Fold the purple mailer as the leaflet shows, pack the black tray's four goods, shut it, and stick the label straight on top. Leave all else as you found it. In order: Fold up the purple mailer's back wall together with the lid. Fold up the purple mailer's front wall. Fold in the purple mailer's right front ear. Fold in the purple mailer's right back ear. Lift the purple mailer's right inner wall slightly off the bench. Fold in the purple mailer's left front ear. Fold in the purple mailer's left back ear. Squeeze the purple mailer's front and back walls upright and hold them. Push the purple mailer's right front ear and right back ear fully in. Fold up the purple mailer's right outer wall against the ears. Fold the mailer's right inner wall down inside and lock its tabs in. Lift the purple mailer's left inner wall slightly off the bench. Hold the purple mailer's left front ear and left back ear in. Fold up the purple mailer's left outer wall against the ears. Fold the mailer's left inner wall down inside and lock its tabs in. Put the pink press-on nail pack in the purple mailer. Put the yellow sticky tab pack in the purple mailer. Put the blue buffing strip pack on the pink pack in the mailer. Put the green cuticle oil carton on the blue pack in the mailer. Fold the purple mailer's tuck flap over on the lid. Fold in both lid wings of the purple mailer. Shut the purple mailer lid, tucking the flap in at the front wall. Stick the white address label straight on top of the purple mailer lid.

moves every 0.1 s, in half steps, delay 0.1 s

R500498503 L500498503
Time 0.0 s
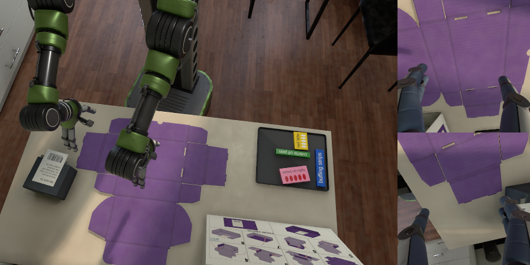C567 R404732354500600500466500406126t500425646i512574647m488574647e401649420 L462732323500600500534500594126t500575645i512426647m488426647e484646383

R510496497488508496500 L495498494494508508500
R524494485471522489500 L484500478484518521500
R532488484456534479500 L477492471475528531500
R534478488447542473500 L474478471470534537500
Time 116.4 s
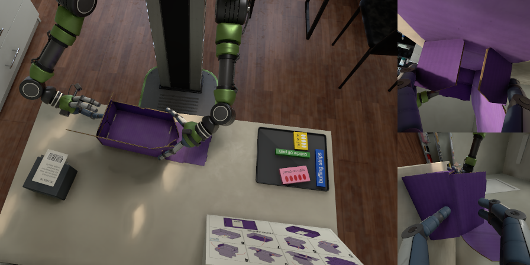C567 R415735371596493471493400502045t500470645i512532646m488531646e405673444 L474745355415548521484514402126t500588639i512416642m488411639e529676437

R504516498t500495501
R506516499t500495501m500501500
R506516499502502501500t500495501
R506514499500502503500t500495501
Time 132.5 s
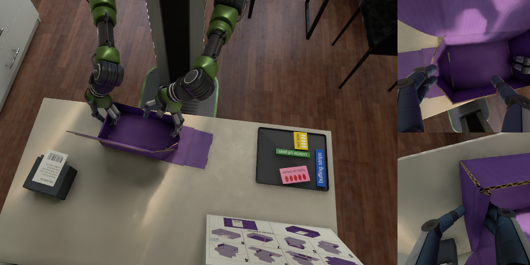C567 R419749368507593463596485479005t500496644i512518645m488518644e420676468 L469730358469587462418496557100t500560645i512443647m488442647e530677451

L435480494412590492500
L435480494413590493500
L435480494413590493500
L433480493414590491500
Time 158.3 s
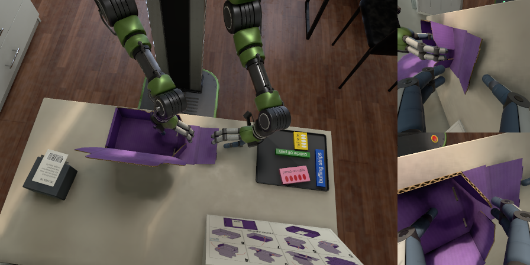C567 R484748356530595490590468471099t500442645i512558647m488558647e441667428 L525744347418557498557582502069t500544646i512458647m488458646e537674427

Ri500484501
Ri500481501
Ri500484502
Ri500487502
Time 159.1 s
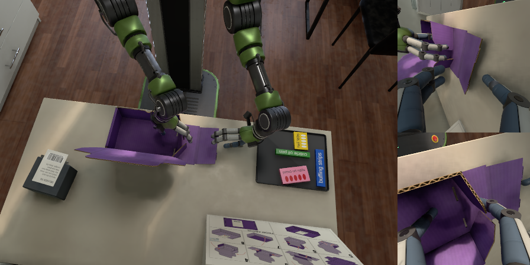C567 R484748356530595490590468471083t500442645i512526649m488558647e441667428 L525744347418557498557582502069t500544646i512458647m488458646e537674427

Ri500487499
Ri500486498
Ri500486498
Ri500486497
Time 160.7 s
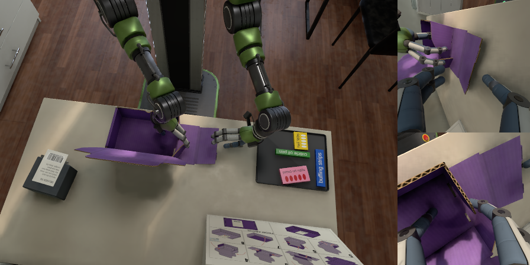C567 R483748353528595484583468454077t500442646i512513648m488558647e441666426 L525744347418557498557582502069t500544646i512458647m488458646e537674427

Ri500485495
Ri500485494
Ri500488495
Ri500497498m500488500
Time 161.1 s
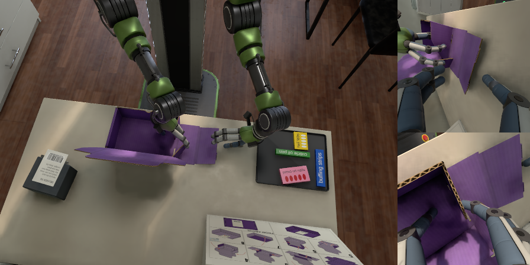C567 R483748353528595484583468453069t500442646i512498643m488558647e441666426 L525744347418557498557582502069t500544646i512458647m488458646e537674427

Ri500507502m500481501
Ri500515505m500482501
Ri500517506m500485501
Ri500514505m500486501
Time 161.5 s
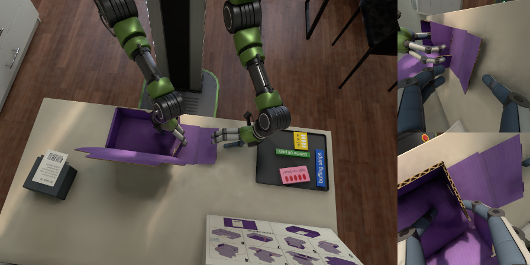C567 R483748353528595484583468453067t500442646i512512648m488539648e441666426 L525744347418557498557582502069t500544646i512458647m488458646e537674427

Ri500502500m500487500
Ri500495498m500486500
Ri500492497m500486499
Ri500488497m500487499
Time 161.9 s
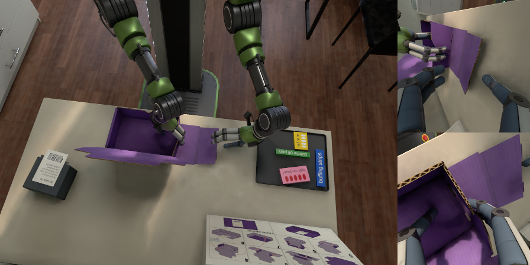C567 R483748353528595484583468453060t500442646i512512647m488525648e441666426 L525744347418557498557582502069t500544646i512458647m488458646e537674427

Ri500487495m500487498
Ri500487496m500487498
Ri500492497m500487497
Ri500500501m500487497
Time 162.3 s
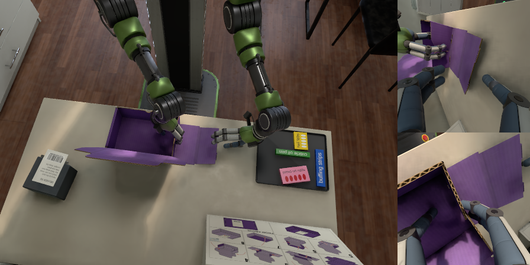C567 R483748353528595484583468453046t500442646i512499643m488510646e441666426 L525744347418557498557582502069t500544646i512458647m488458646e537674427

Ri500510504m500490498
Ri500515505m500496499
Ri500514504m500505502
Ri500506501m500513502
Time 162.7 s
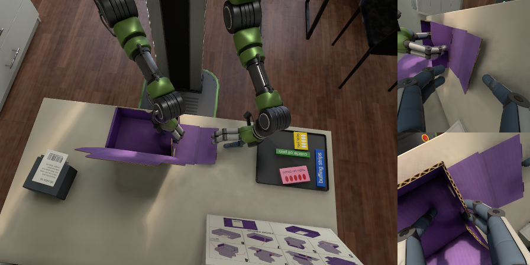C567 R483748353528595484583468453050t500442646i512511648m488505645e441666426 L525744347418557498557582502069t500544646i512458647m488458646e537674427

Ri500498499
Ri500495498m500511501
Ri500492497m500510500
Ri500490496m500504500
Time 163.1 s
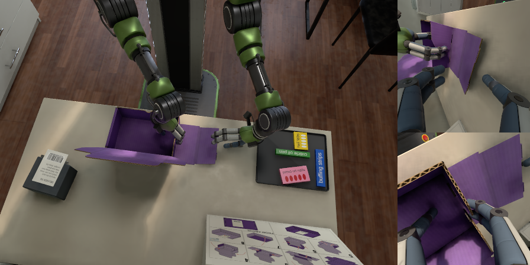C567 R483748353528595484583468454056t500442646i512510647m488520647e441666426 L525744347418557498557582502069t500544646i512458647m488458646e537674427

Ri500490496m500496500
Ri500492497m500492499
Ri500497499m500489499
Ri500504502m500489498
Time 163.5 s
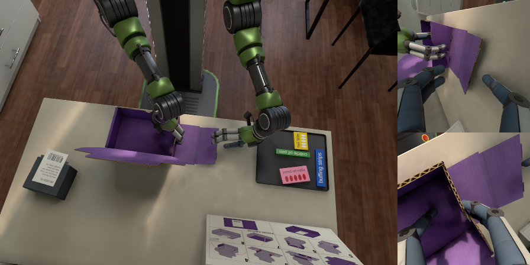C567 R483748353528595484583468453050t500442646i512501644m488516647e441666426 L525744347418557498557582502069t500544646i512458647m488458646e537674427

Ri500511505m500489499
Ri500516506m500490499
Ri500508502m500495499
Ri500499499m500501500
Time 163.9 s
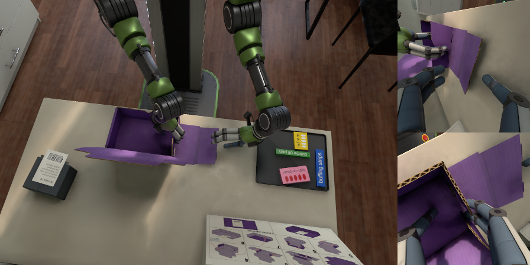C567 R483748353528595484583468453051t500442646i512514649m488506646e441666426 L525744347418557498557582502069t500544646i512458647m488458646e537674427

Ri500494497m500509500
Ri500491496m500509499
Ri500489495m500508499
Ri500488495m500509499
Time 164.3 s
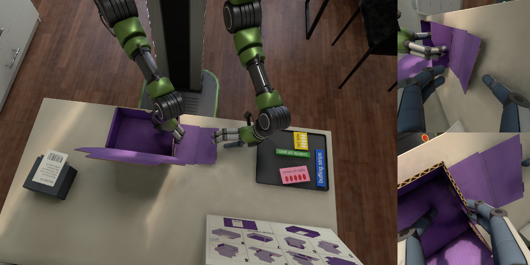C567 R483748353528595484583468454051t500442646i512505645m488515645e441666426 L525744347418557498557582502069t500544646i512458647m488458646e537674427

Ri500491497m500507501
Ri500497500m500503502
Ri500505504m500496502
Ri500512506m500493501
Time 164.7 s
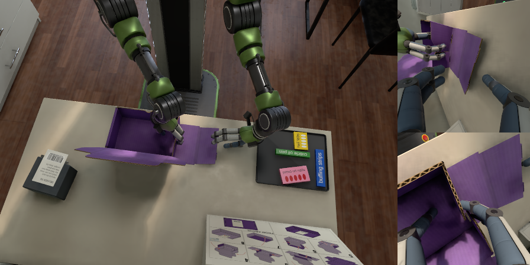C567 R483748353528595484583468453052t500442646i512501645m488520647e441666426 L525744347418557498557582502069t500544646i512458647m488458646e537674427

Ri500518506m500489499
Ri500510503m500487498
Ri500500499m500486497
Ri500494497m500490496
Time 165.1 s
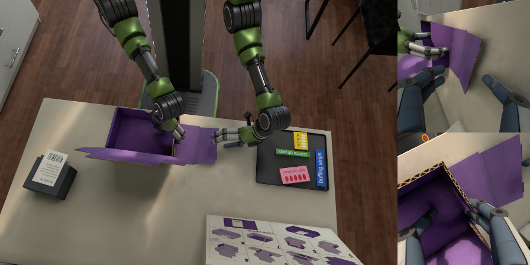C567 R483748353528595484583468454053t500442646i512515650m488508646e441666426 L525744347418557498557582502069t500544646i512458647m488458646e537674427

Ri500491496m500497498
Ri500489494m500506499
Ri500488494m500510501
Ri500490495m500512502
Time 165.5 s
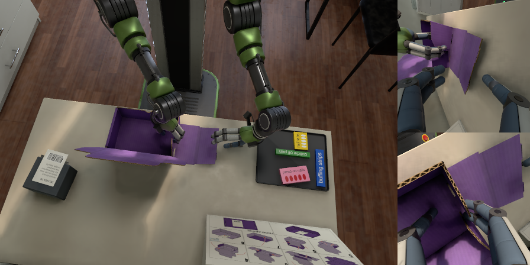C567 R483748353528595484583468453048t500442646i512504644m488509644e441666426 L525744347418557498557582502069t500544646i512458647m488458646e537674427

Ri500495498m500515503
Ri500503503m500514504
Ri500509505m500506503
Ri500513506m500495500
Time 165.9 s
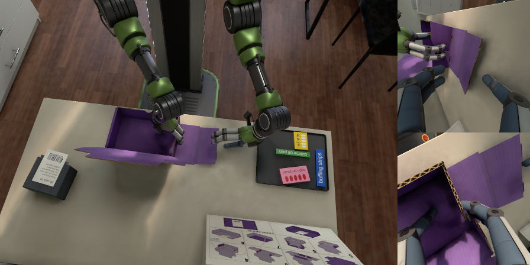C567 R483748353528595484583468453055t500442646i512504645m488524649e441666426 L525744347418557498557582502069t500544646i512458647m488458646e537674427

Ri500512504m500490498
Ri500503501m500484496
Ri500497499m500484495
Ri500495498m500484494
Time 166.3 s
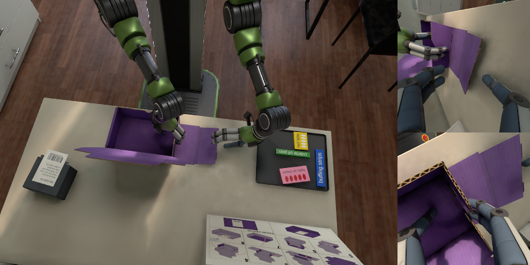C567 R483748353528595484583468453051t500442646i512512648m488508645e441666426 L525744347418557498557582502069t500544646i512458647m488458646e537674427

Ri500492496m500488495
Ri500491495m500497499
Ri500490495m500508503
Ri500493497m500518506
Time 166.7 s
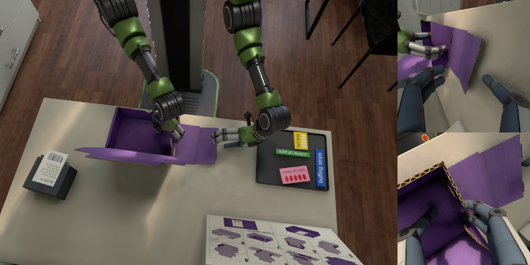C567 R483748353528595484583468453046t500442646i512503644m488506644e441666426 L525744347418557498557582502069t500544646i512458647m488458646e537674427

Ri500498500m500518506
Ri500505504m500519505
Ri500510505m500505501
Ri500513505m500495498 L484498505500500507500
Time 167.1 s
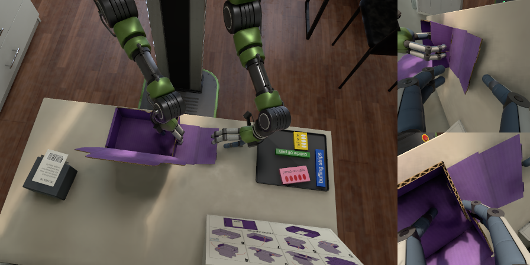C567 R483748353528595484583468453057t500442646i512506647m488524650e441666426 L525744347418557498557582502069t500544646i512458647m488458646e537674427

Ri500505501m500490497 L466498509500502517500
Ri500499499m500482494 L448500513498502526500
Ri500495498m500482493 L441500516497502530500
Ri500493497m500483493 L438498516499502532500
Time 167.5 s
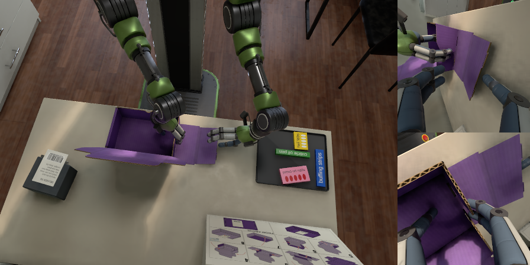C567 R483748353528595484583468453051t500442646i512511648m488509645e441666426 L518744348412548498548588501069t500544646i512458647m488458646e536674428

Ri500491496m500490496 L438498516499502532500
Ri500491496m500500502 L448492513499508524500
Ri500493497m500512506 L463484510499514514500
Ri500498499m500518506 L471466506500516510500
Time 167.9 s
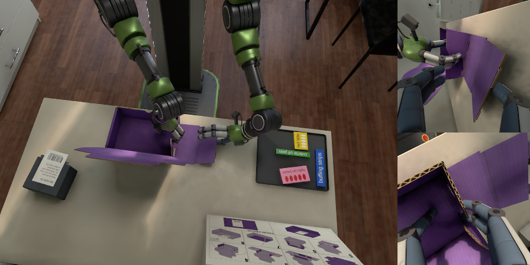C567 R483748353528595484583468453046t500442646i512502644m488508646e441666426 L509742350406535502535594499070t500545646i512458647m488458646e536674427

Ri500504502m500518506 L474448505500510513500t500500499
Ri500509504m500517503 L478452503t500499499
Ri500513506m500505501 L485468504501502508500
Ri500506502m500495498
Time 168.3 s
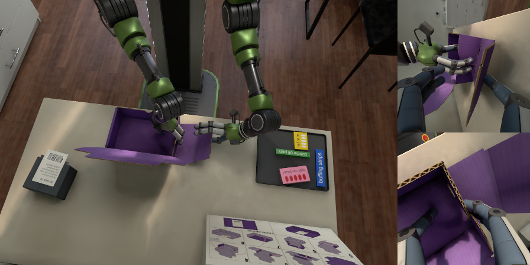C567 R483748353528595484583468454059t500442646i512512649m488524650e441666426 L507735351405530505530595498071t500545645i512458647m488458646e535674428

Ri500499499m500490497 Lt500498500
Ri500495498m500483495
Ri500493497m500482493 Lt500497501
Ri500491496m500483493
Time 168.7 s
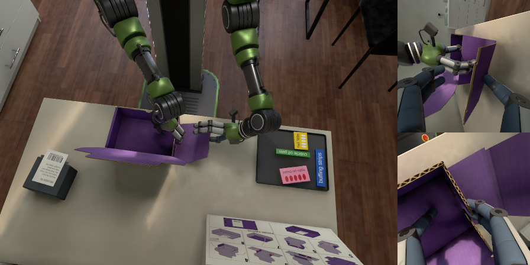C567 R483748353527595485583468453051t500442646i512510647m488510645e441666426 L506735351405529506529596498070t500545645i512458647m488458646e535674428

R499500502500500500500i500491496
Rm500499500
Ri500498499m500511505
Ri500503502m500518507
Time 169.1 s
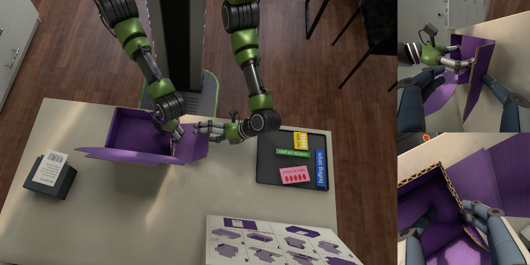C567 R483748353526595485583470453046t500440646i512502644m488504643e442666425 L506735351405529506529596498069t500544646i512458647m488458646e535674428

Ri500509504m500518506
Ri500510504m500518504
R499504504496500495500i500504501m500502500 L499498504
R499510504496500492500i500499499m500494498 L499498504
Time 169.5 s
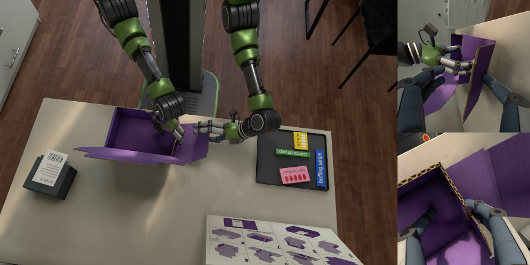C567 R483748353527595485583469454061t500440646i512511648m488524649e441666426 L506735351404529506529596498069t500544646i512458647m488458646e535674428

R499512504496500492500m500489497
R499500502500500500500i500496498m500484495 L499498502
Ri500494498m500484494 Lt500498499
Ri500493498m500485495 L498500499
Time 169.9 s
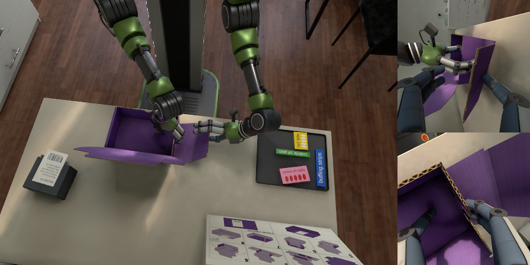C567 R483748353527595485583469454052t500439645i512508646m488509645e441666426 L506735351404529506529596498069t500544646i512458647m488458646e535674428

Rm500492497
Ri500497500m500502502 Lt500499500
Ri500501501m500513505
R498504503498500496500i500505502m500518506 L496498505
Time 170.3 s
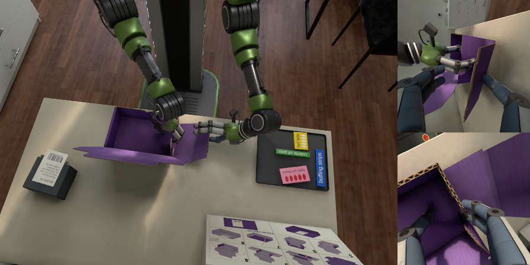C567 R483748353527595485583469454049t500440646i512504646m488506645e441667426 L507735351404529506529596498069t500544645i512458647m488458646e535674428

R499510504498500493500m500518505 Lt500499500
R500512503i500503500m500506501
Rm500497499
Rm500493498
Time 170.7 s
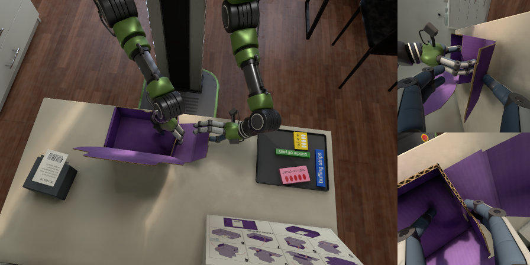C567 R483748353528595484583468454057t500440645i512508647m488520649e441666426 L506735351404529506529596498069t500544645i512458647m488458646e535674428

Rm500488496
R499500502500500500500m500486494 Lt500499501
Rm500486494 Lt500500501
hold
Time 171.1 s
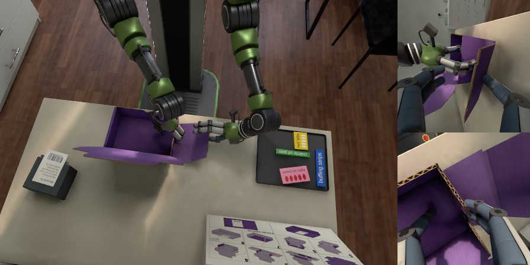C567 R483748353527595485583470454051t500439645i512509647m488506644e442666426 L506735351405529506529596498070t500544646i512458647m488458646e535674428

R499498502m500499500
Rm500509504
R498500503498500496500m500517506
R498506503496500495500m500517505 Lt500498500
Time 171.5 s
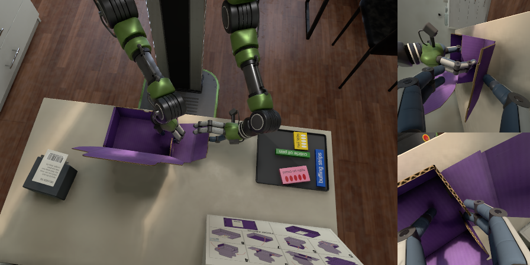C567 R483748353527595485583469454053t500440646i512509647m488511646e441667426 L506735351404529506529596498070t500545646i512458647m488458646e535674428

R500510503496502492500m500505502
R500512503i500499500m500497499 L499498502t500498499
Ri500498500m500494498
Ri500499500m500491497 Lt500498499
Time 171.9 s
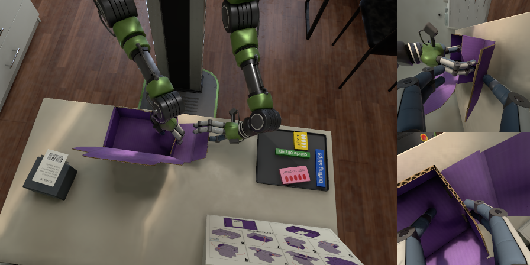C567 R483748353528595484582467454055t500439645i512508647m488515647e441667426 L506735351404529506529596498070t500544645i512458647m488458646e535674428

Ri500499500m500489496
Rm500489497 Lt500498500
hold
Rm500499500
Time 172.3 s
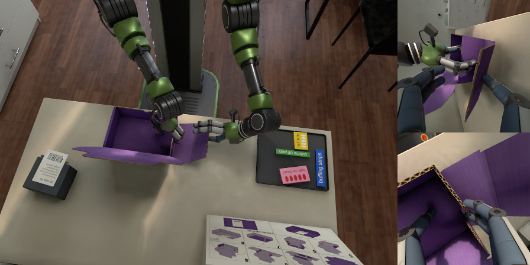C567 R483748353528595484582468453050t500439645i512508647m488506644e441667426 L506735351404529506529596498069t500544645i512458647m488458646e535674428

Rm500506502
Rm500514504 L499498502
Rm500515504 L499496504
Rm500505501 Lt500499501
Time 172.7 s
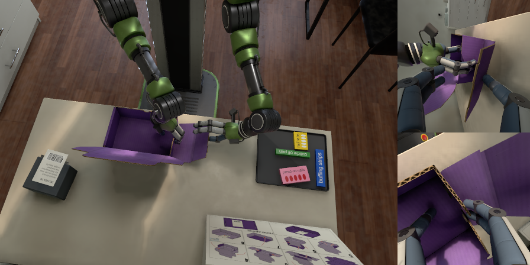C567 R483748353528595484582468453057t500439645i512508647m488519648e441667426 L506735351404529506529596498069t500544645i512458647m488458646e535674428

Rm500497499
hold
Rm500491498
R499500502500500500500m500490497
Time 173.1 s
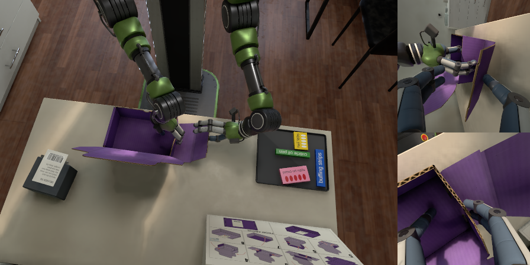C567 R483748353528595484582468453055t500439645i512508647m488514647e441667426 L507735352405529506529596498070t500544646i512458647m488458646e535674428

Rm500489496
hold
R499498502m500498499 L499498502t500499499
Rm500506501
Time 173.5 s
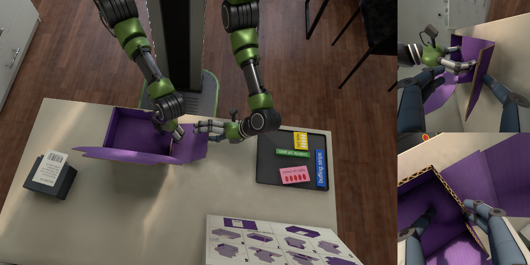C567 R483748353527595485583469453050t500439646i512508647m488505644e441666426 L506735351404529506529596498069t500544646i512458647m488458646e535674429

Rm500513503 Lt500500499i500498500m500498500
R499504502498500496500m500511503 Lt500510500i500490500m500489500
R497510500m500504502 Lt500518500i500485500m500485500
R497512500498500496500m500498500 L497500500t500518499m500487500
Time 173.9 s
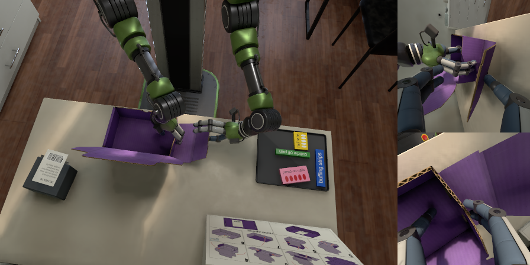C567 R483748353528595484583468453056t500440646i512508647m488517647e441667426 L507735352404529506529596498086t500553645i512450647m488449647e535674428

R499498502500500500500 L499498502t500514499
Rm500494499
Ri500500499m500493498 Lt500503500
Rm500492498 Lt500496501
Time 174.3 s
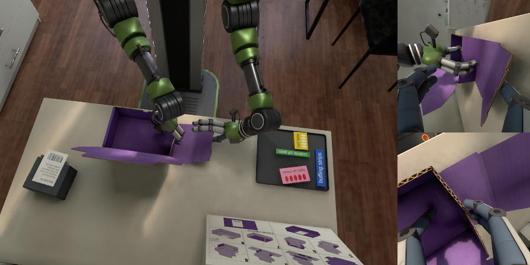C567 R483748352527595485583469453053t500440646i512508647m488512647e441666426 L507735351404529506529596498107t500567644i512443647m488442647e535674428

Lt500493501
Rm500498499 Lt500493501
R498500503i500500501m500503500 L498500503t500495500
R498510503498500496500m500505501 L492508501500504500500t500498500
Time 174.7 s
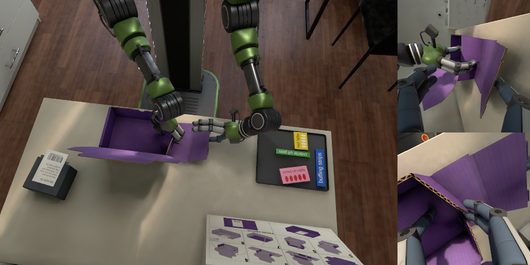C567 R483748353528595484583468453051t500440646i512508646m488509645e441667426 L507735352404529506529596498100t500559645i512443647m488442647e535674429

R498518503496502495500 L484516501498508499500
L480520500498508499500
R498518503 L479520502
L477516501500502503500
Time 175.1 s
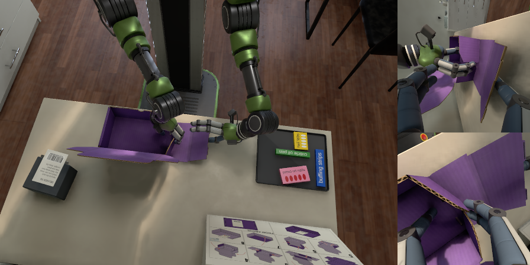C567 R482748353528595483582468453052t500441645i512508647m488513646e441666426 L504737352405529509529596497100t500559645i512443647m488442647e535673426

R499518504498500493500 L476510502
L475504504502500507500
L475498504501500508500
L474496505502500511500
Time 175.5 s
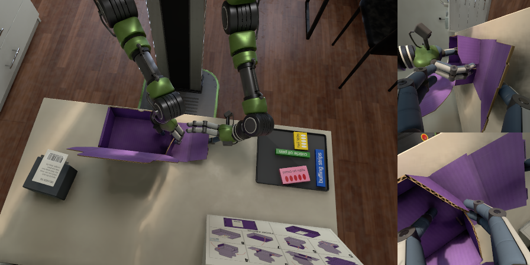C567 R482748353527595484582468453052t500441645i512508647m488513646e441666426 L501738352404526510526596497100t500559645i512443647m488442647e535673425

L476492505500500513500
L479490504502500517500
R499516504494498491500 L483486502502500521500
R495514506490498480500 L486482502502500521500t500498501
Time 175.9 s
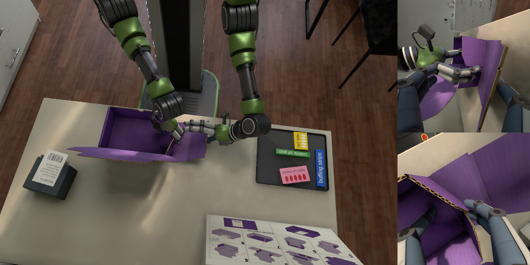C567 R483748353528595484582468453052t500441645i512508647m488513646e441666426 L497737353402517510517599498102t500562645i512443647m488442647e535673424

R490510510484494468500 L489480502501500518500t500497501
R486506515478490456500 L489480502500500513500t500496501
R484504518472486447500 L489482502500500510500t500494501
R481502518470482443500t500499501i500499499 L489486502t500491502
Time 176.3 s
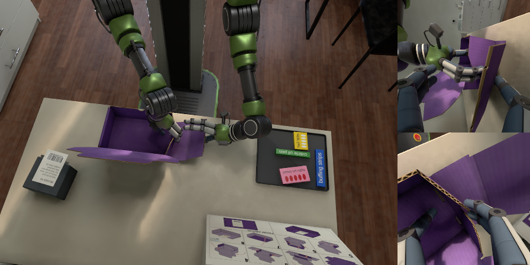C567 R481745354545587477577450461054t500442645i512511648m488513647e434671434 L497734353401511510510599498108t500567643i512443647m488442647e535673424

R480504520469480437500i500496497 Lt500488503
R478504519471480436500i500492496 Lt500485503
R481506516472480437500i500492496 L494496501t500490502
R485508514474482441500m500500501 L493494500502500504500
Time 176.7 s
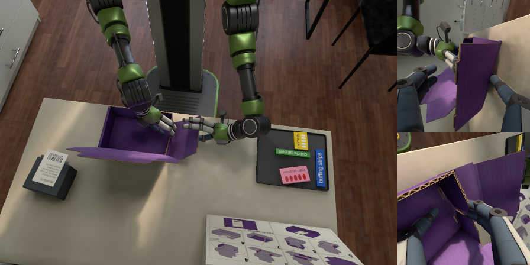C567 R477743357567570474565428474045t500447646i512506645m488513646e426675447 L495733353401509510509600498097t500556646i512443647m488442647e535673424

R489508512479484447500i500497499 L489488502502500507500
R494508508486490462500i500501501 L486484502502500514500t500498500
Ri500506504m500500499 L485482504501500518500t500499500
Ri500509504 L485484504502500521500t500501500
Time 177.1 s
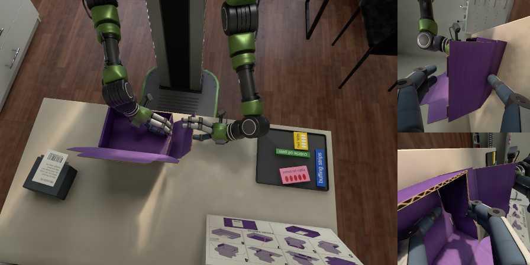C567 R476743357581553474550415484042t500450647i512505646m488513647e423676451 L494731353401504510504600499095t500554646i512443647m488442647e535673424

Ri500510504 L485488504502500521500
Ri500508503 L488492503502500517500t500502500
Ri500503501 L493498502t500502499
Ri500496498 L504502501499500494500t500503499
